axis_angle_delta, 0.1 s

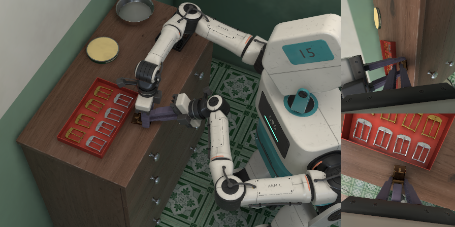R 475 -248 867, 2 -1 -100, -53 -85 0, 40. L 466 -242 890, 74 -45 -50, -42 26 -87, 12. Camera 744 803 2495, -18 -53 -83, -95 31 1

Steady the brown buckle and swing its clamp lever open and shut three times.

right position: -0.1 0.0 -0.5; rotation: 0.34 0.93 0.17 1.1; gripper: 0.1
left position: 0.0 0.0 -1.3; rotation: 0.52 0.85 0.01 2.5; gripper: 1.2
